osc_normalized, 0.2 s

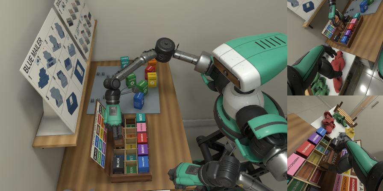R 589 -38 153, 0 1 -100, 9 100 1, 49, tips 15 14 125, 23 78 125, 7 78 125, -10 42 56, -22 42 50. L 376 297 243, 0 0 -100, -77 64 0, 60, tips 15 -9 125, 24 -84 126, 6 -84 125, -10 -40 66, -21 -39 59. Base. Camera 571 683 1026, -10 -73 -68, -99 14 -1

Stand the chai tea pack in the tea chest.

[0.010, 0.007, -0.025, 0.012, -0.015, 0.014, 0.29, 0.000, 0.000, 0.000, 0.000, 0.000, 0.000, 0.000, 0.000, 0.000, 0.000, 0.000, 0.000, 0.000, 0.000, 0.000, 0.000, 0.000, 0.000, 0.000, 0.000, 0.000, -0.25, 0.000, 0.000, 0.000, 0.000, 0.000, 0.000, 0.000, 0.000, 0.000, 0.000, 0.000, 0.000, 0.000, 0.000, 0.000, 0.000, 0.000, 0.000]
